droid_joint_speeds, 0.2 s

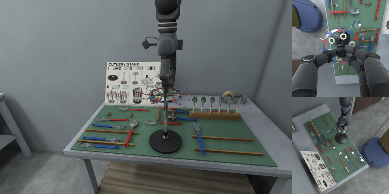R joints 99 54 -114 123 -73 -5 165, 604 -309 297, 0 -1 -100, 99 -12 0, 18, tips 0 -22 176, 15 21 177, -15 16 178. Torso joints 899. Base. Camera 76 -320 504, 88 16 -44, 15 -99 -5

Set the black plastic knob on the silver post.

[0.00, 0.01, 0.00, 0.01, 0.00, 0.00, -0.01, 0.87, 0.000, -0.057, 0.015, 0.000, 0.062, 0.019, 0.000, 0.040, 0.010, 0.000, 0.000, 0.000, 0.00]
